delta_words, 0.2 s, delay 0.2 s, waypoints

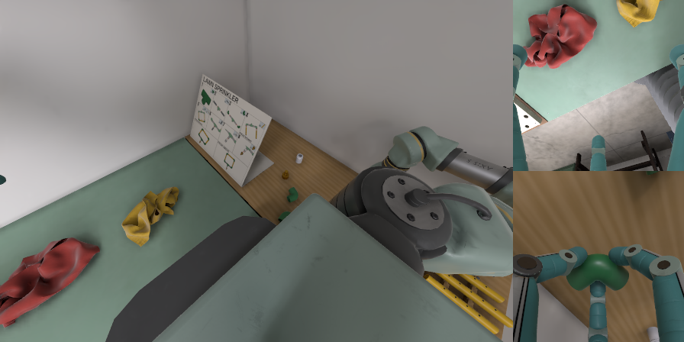R 386 532 303, -1 100 0, -96 -1 27, 27, tips 0 -22 145, 18 10 146, -20 11 147. L -496 232 105, 0 100 0, 75 0 66, 142, tips 0 82 147, 71 -41 147, -71 -41 147. Base. Head -41 53. Camera 600, 0 80 60, 100 0 0

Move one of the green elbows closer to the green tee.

R right 29 down 19 near 30 tipaway 0 close 14t500513494i479493490m522489488 L left 1 B500500500
